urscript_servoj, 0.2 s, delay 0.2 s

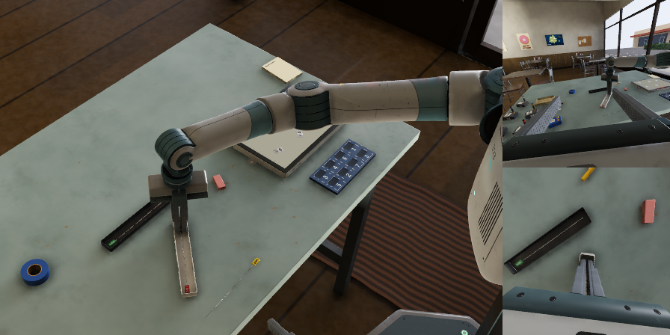R joints 75 8 -71 51 68 -94 -65, 767 -73 15, -1 0 -100, -97 -26 1, 4. L joints -11 76 17 118 -54 31 -42, 581 377 275, 69 -70 -18, -70 -71 7, 128. Torso joints 650. Camera 562 893 1248, 3 -69 -72, -99 -9 5
servoj([1.3125, 0.1389, -1.2314, 0.8934, 1.1840, -1.6376, -1.1364]) # right
rq_move(247) # right
servoj([-0.1983, 1.3220, 0.3026, 2.0552, -0.9379, 0.5420, -0.7412]) # left
rq_move(0) # left
set_torso([0.650])

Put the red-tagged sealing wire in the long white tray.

servoj([1.3250, 0.1402, -1.2260, 0.8988, 1.1893, -1.6534, -1.1332]) # right
rq_move(241) # right
